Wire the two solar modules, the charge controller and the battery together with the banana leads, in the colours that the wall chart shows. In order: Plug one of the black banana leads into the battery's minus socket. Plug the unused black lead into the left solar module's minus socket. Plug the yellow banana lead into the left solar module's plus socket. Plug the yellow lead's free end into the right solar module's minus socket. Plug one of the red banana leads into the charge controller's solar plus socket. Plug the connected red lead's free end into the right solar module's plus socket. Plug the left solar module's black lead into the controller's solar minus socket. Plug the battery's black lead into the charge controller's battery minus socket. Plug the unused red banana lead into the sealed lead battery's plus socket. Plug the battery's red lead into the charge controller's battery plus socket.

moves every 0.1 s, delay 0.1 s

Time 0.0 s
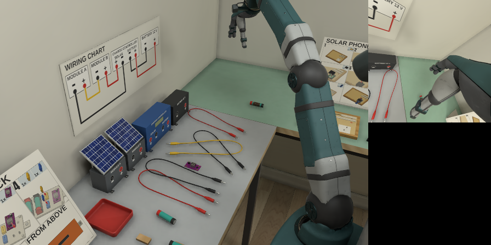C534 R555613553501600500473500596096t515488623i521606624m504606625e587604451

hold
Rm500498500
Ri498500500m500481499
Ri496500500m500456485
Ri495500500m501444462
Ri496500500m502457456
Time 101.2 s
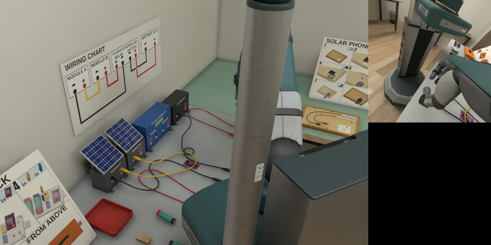C534 R567682477525596489461500408014t517527606i517567608m506544574e557565452

B500500415
B500500418
B500500420
B500500423
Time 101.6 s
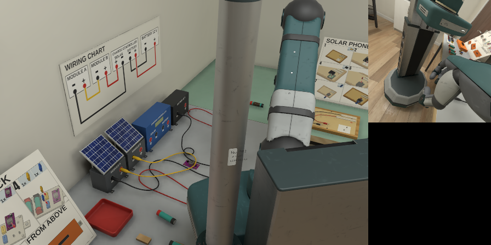C534 R592682472522596483440500420014t517527606i517567608m506544574e576565451

B500500426
B500500430
B500500434
B500500438
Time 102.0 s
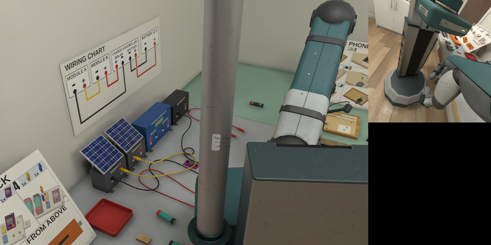C534 R612682463518596479424500435014t517527606i517567608m506544574e592565446

B500500443
B500500449
B500500454
R499500501 B500500459
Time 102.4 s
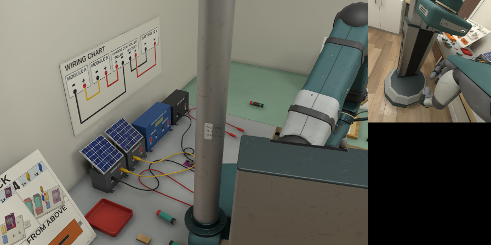C534 R626682454514596476414500449014t517527606i517567608m506544574e604565440

B500500465
B500500472
B500500478
B500500484
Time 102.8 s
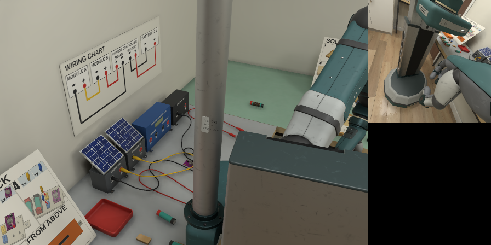C534 R633682447512596475410500457014t517527606i517567608m506544574e611565435

B500500490
B498500497
B488500500
R499499500 B473500501
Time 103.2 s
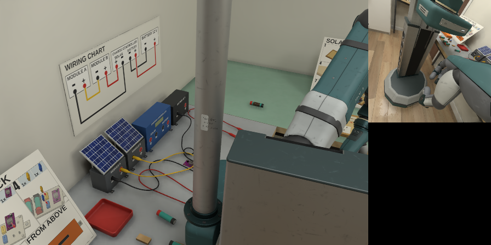C534 R635682445511596474409500459014t517527606i517567608m506544574e613565433

B458500501
B449500501
B447500500
B452500500
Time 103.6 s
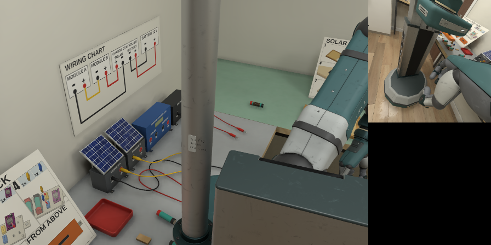C534 R628682428511596474409500459014t517527606i517567608m506544574e607565419

B462500500
B477500500
B492500502
B500500507
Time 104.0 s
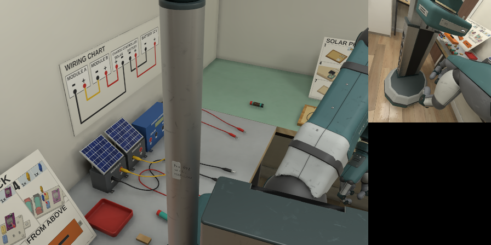C534 R623681415511596475409500459014t517527606i517567608m506544574e601565403

B501500516
B501500526
B500500535
B500500543
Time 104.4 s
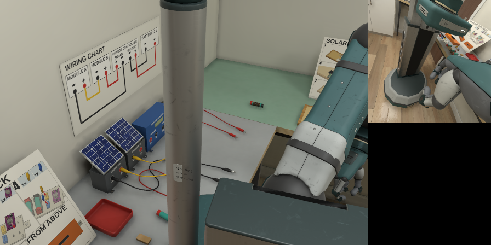C534 R619681419513596475411500454014t517527606i517567608m506544574e598565406

R499500501 B500500550
B500500557
B500500564
B500500570
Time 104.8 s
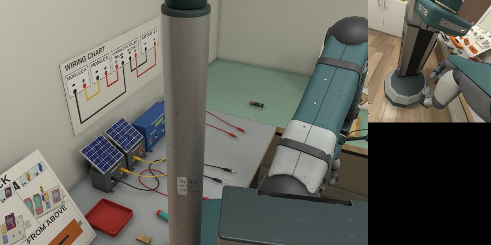C534 R607682429516596477419500441014t517527606i517567608m506544574e589565412

B500500574
B500500578
B500500581
B500500583
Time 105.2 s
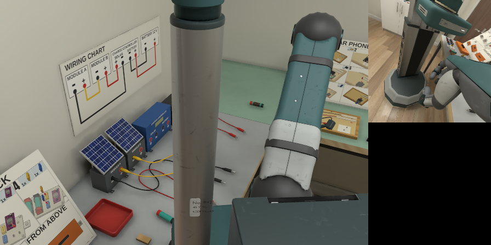C534 R587682440521596481435500424014t517527606i517567608m506544574e574565419

B500500583
R500500500 B500500583
B500500582
B500500580
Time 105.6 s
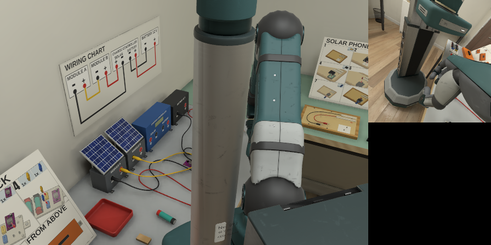C534 R562682446525596487455500411014t517527606i517567608m506544574e555565422

B500500577
R500500500 B500500573
B500500567
B500500561
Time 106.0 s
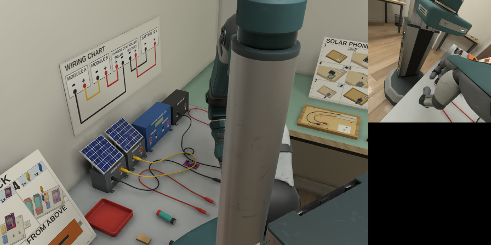C534 R539682446527596493476500403014t517527606i517567608m506544574e537565421

B500500555
B500500548
R501500500 B500500539
B500500531
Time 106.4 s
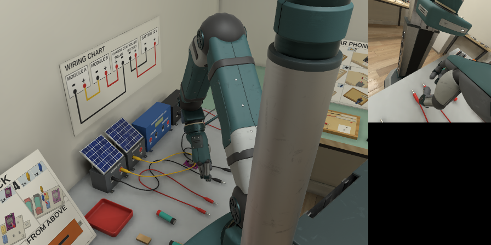C534 R524682443528596498492500400014t517527606i517567608m506544574e524565418

B500500522
B500500513
R501500500
hold
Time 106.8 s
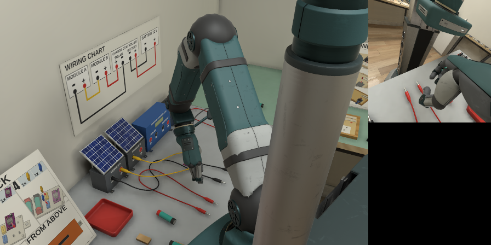C534 R518682441528596499498500400014t517527606i517567608m506544574e520565416

hold
hold
R500508501
R501516502
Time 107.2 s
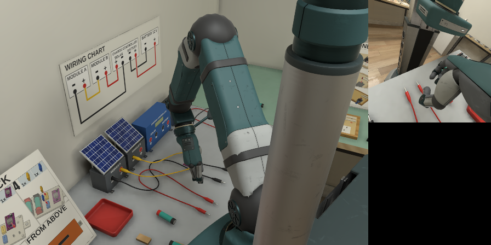C534 R518682441528596499497500400014t517527606i517567608m506544574e520565416

R502525503500501500500
R502530504
R502531504
R501528503
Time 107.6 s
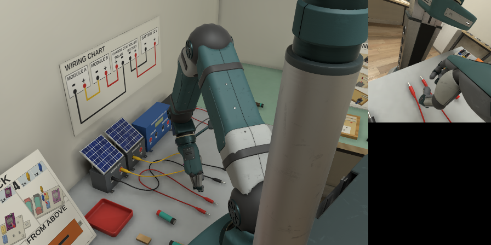C534 R519693443528596498496499400014t517527606i517567608m506544574e519571421

R501521502501501500500
R501514502
R500506501
hold
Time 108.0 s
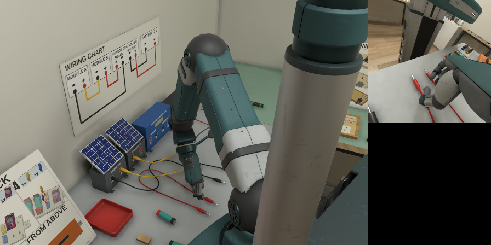C534 R520701444528596499495500400014t517527606i517567608m506544574e518578426

hold
hold
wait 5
R503503499
R507507499500502500500
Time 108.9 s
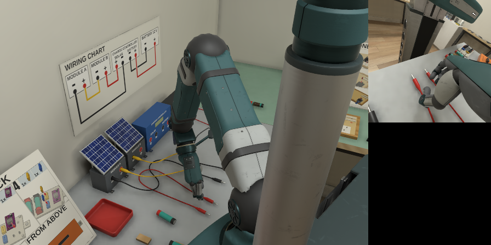C534 R519701444528596499495500400014t517527606i517567608m506544574e518578426

R512511498500503500500
R513513498500504500500
R509514498
R505514499500501500500
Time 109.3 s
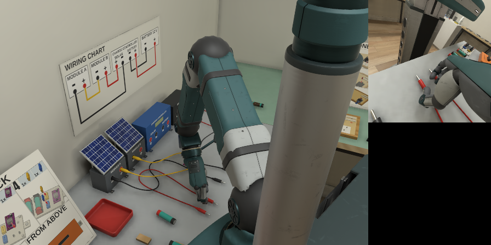C534 R524705443528596498491500400014t517527606i517567608m506544574e520581428

R502510500
R500506500
hold
hold
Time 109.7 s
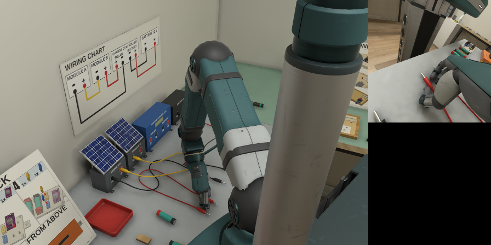C534 R525710443527596497490500400014t517527606i517567608m506544574e521584430

hold
Rt501504500i501495500
hold
Rt500504500i500495500
Ri500495500
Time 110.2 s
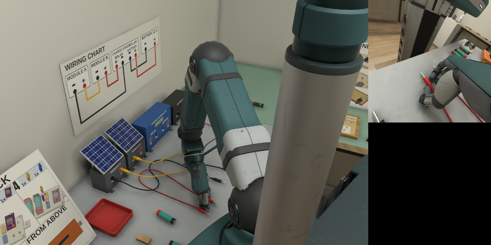C534 R525710442527596497490500400010t518529607i518564608m506544574e521584430

Rt500502500i501495500
Rt500498500i501495500
Rt500496500i501495500
Ri500495500
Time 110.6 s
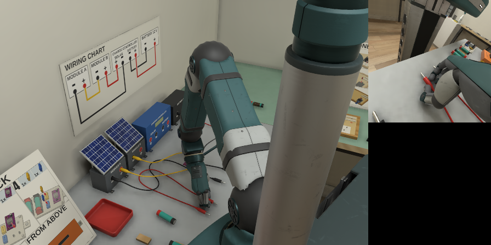C534 R525710442527596497490500400005t518531607i519559608m506544574e521584430

Rt500498500i500495500
hold
R500499500t500505499i500497498m500500499
Rt500508497i501495496m500500497
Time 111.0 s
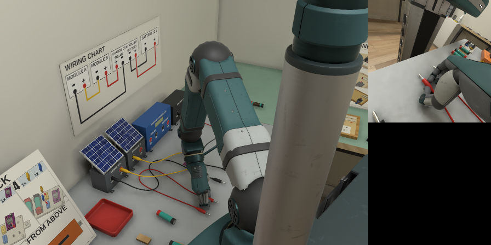C534 R525710442527596497490500400006t518528607i519554609m506544574e521584430

Rt501510496i502493495
Rm500500497
Rt501507497i502491496m500500497
R500500500t500505497i500492496m500500497
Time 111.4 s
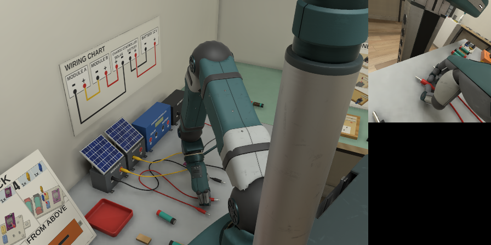C534 R525710442527596497490500400001t518533606i520553607m506544571e521584430

Rt500502498i498494497m500500497
Rm500500497
Rt501503498m500500497
Rt501504497i502492496m500500497
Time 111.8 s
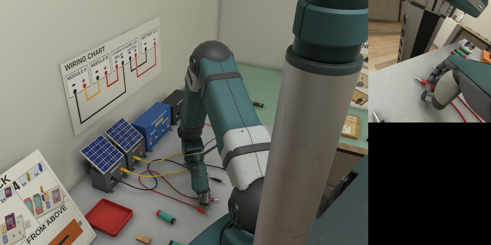C534 R525710442527596497490500400000t518533607i519554608m506544567e521583430

Rt501506496i502491495m500500497
R500498500t502511493i503487492m500501498
R500494500t501515490i502484488
R500485501501502498500m500501499
